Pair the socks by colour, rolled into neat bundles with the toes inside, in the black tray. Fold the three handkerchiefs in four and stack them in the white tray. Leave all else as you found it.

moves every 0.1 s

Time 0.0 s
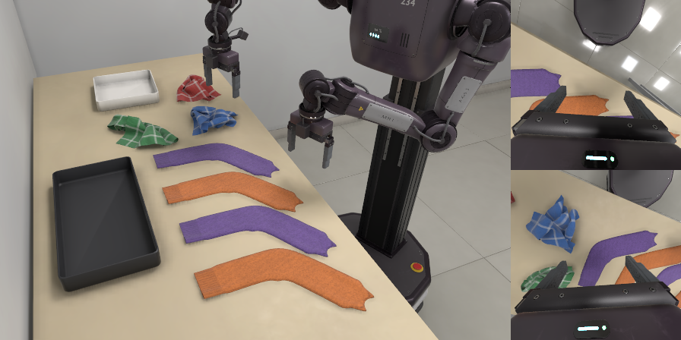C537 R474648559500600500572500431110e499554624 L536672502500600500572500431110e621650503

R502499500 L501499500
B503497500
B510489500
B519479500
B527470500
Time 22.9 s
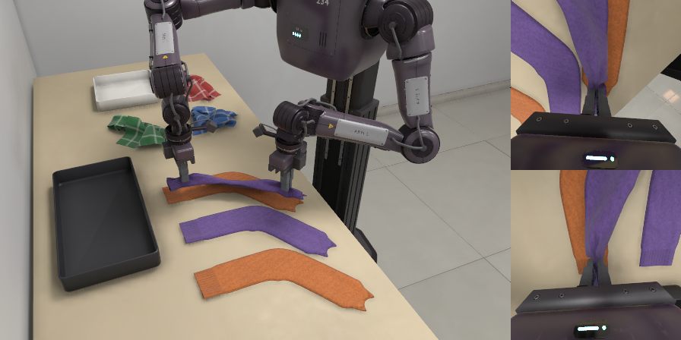C537 R451682488500600500537500407007e437588558 L521682478500600500559500581004e603648486

R516499463e518501463 L516499463
R516499462 L517500461
R516499461 L517500461
R517499459 L517499459
R517499461 L516500461
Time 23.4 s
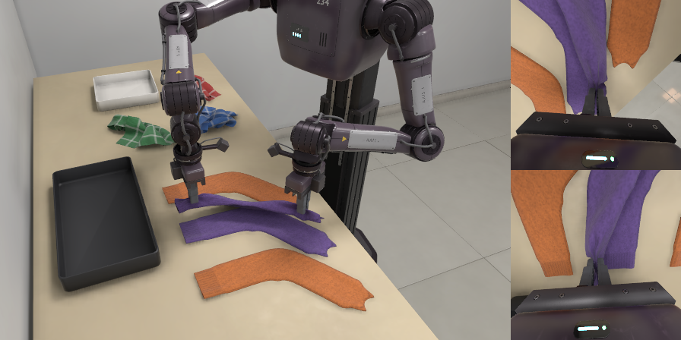C537 R460682466500600500537500407007e450589537 L530682455500600501559500581004e606648488

R511499477 L510500477
L504499494
hold
R499499503
hold
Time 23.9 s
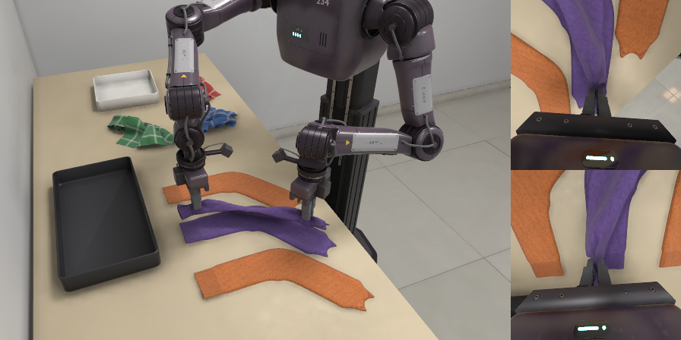C537 R462682462500600500537500407007e455589532 L532682452500600500559500581004e606648488

hold
hold
R500500502 L499499501
R499500503
hold
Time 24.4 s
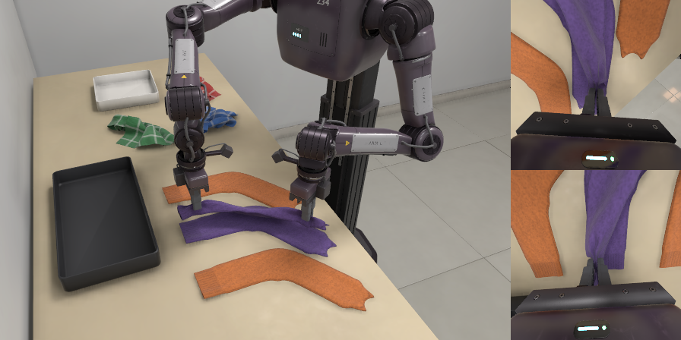C537 R462682462500600500537500407007e455590532 L532682451500600500559500581004e605648488

hold
hold
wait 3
R502502497 L502503497
R503506493 L503507493
R504508493 L504508493
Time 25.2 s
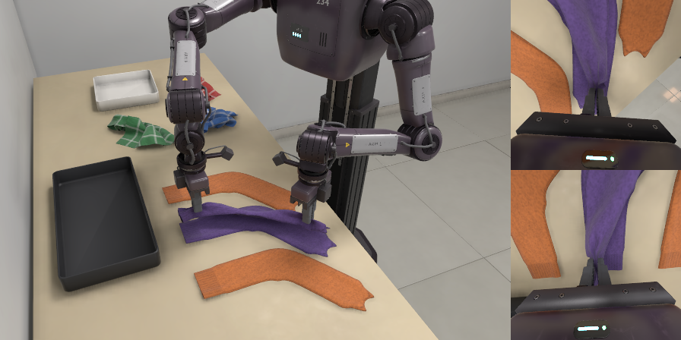C537 R462684460500600500537500407007e458590530 L532684450500600500559500581004e605648489

R504508493 L504508493
R502508495 L503508494
R502508496 L502507496
R502508497 L502508497
R502508498 L502508497
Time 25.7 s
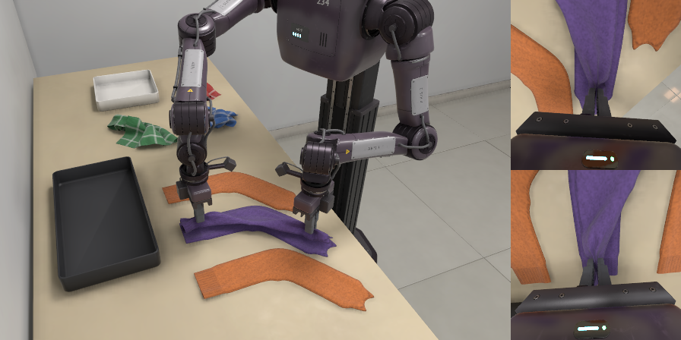C537 R464689457500600500537500407007e464593526 L534688446500600500559500581004e603650492

R502508498 L502508497
R501508499 L501508498
R501508500 L501508499
R500507501 L501507500
R501504501 L500504501
